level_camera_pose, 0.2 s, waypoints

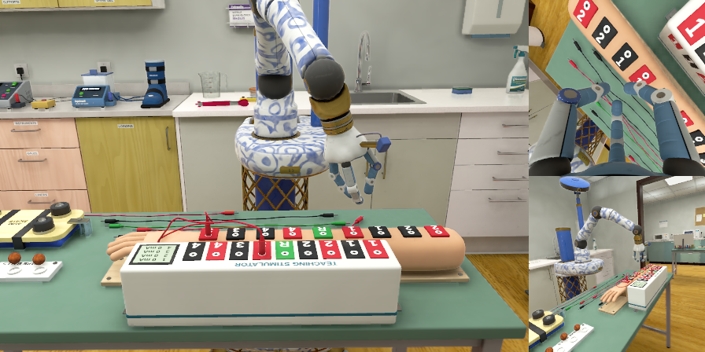R 192 327 794, 33 94 8, -91 34 -23, 24, tips 0 -20 147, 17 10 147, -17 10 147. Base. Camera 1297, -1 34 94, 100 2 0
R548582448533594508409534477024t500500500i500500500m500500500 B500500500

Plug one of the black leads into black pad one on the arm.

R560597461560578480426563523024t500499500
